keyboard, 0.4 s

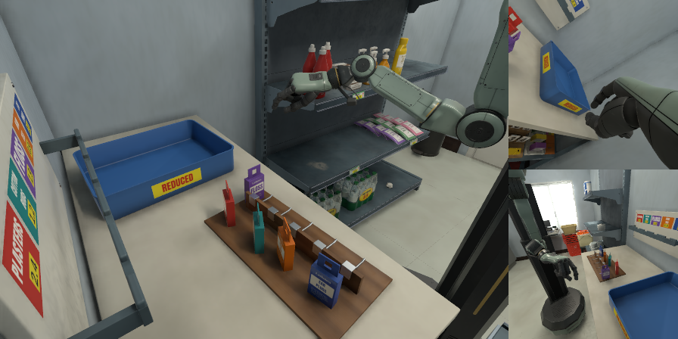R 111 356 926, -46 82 34, -89 -44 -14, 0, tips 29 64 142, 27 103 150, 7 42 92, -13 40 81. Camera 552, 0 54 84, 100 1 0

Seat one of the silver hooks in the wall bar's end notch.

> a22 f11 s91 q10
